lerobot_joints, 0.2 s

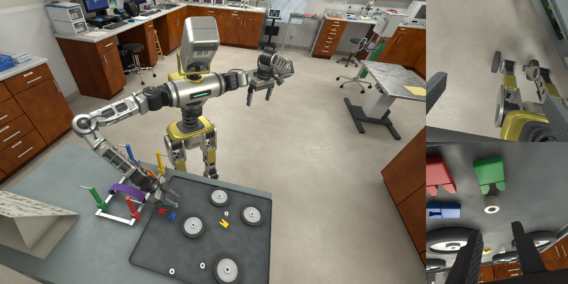R joints 83 81 -122 111 -65 19 -56, 389 -277 54, 38 55 -74, -83 56 -1, 34. L joints 118 65 -74 128 -53 113 -107, 268 241 388, 0 0 -100, 0 -100 0, 110. Torso joints 476. Base. Camera 888 -403 883, -62 40 -67, 50 87 5
{"right_j1.pos": 82.6, "right_j2.pos": 80.7, "right_j3.pos": -121.7, "right_j4.pos": 111.1, "right_j5.pos": -65.1, "right_j6.pos": 18.9, "right_j7.pos": -56.1, "right_grip.pos": 31, "left_j1.pos": 117.6, "left_j2.pos": 65.0, "left_j3.pos": -73.7, "left_j4.pos": 127.7, "left_j5.pos": -52.9, "left_j6.pos": 113.3, "left_j7.pos": -107.5, "left_grip.pos": 100, "t1.pos": 476.3, "forward.pos": 0.0, "left.pos": 0.0, "turn_left.pos": 0.0}

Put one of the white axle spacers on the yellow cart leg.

{"right_j1.pos": 77.3, "right_j2.pos": 78.0, "right_j3.pos": -120.2, "right_j4.pos": 107.9, "right_j5.pos": -59.4, "right_j6.pos": 15.8, "right_j7.pos": -62.8, "right_grip.pos": 31, "left_j1.pos": 117.6, "left_j2.pos": 65.0, "left_j3.pos": -73.7, "left_j4.pos": 127.7, "left_j5.pos": -52.9, "left_j6.pos": 113.3, "left_j7.pos": -107.5, "left_grip.pos": 100, "t1.pos": 476.3, "forward.pos": 0.0, "left.pos": 0.0, "turn_left.pos": 0.0}
